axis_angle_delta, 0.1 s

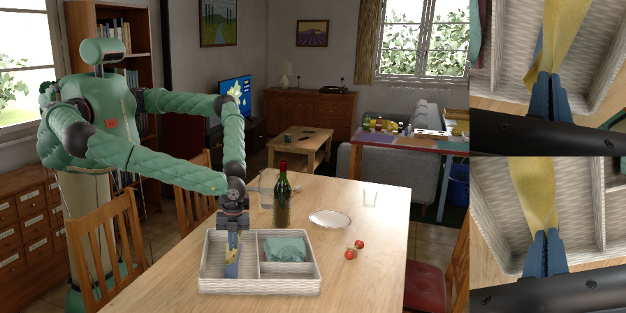R 963 -312 121, 0 0 -100, 88 47 0, 3. L 890 -170 121, 0 0 -100, -89 -46 0, 2. Base. Camera 1540 -1344 811, -46 84 -30, 88 48 0

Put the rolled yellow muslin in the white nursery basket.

right position: 0.0 -0.1 -0.5; rotation: -0.43 0.88 -0.23 2.2; gripper: 0.4
left position: -0.1 -0.1 -0.5; rotation: -0.43 0.87 -0.23 2.2; gripper: 0.5
base: 0.0 0.0 0.0
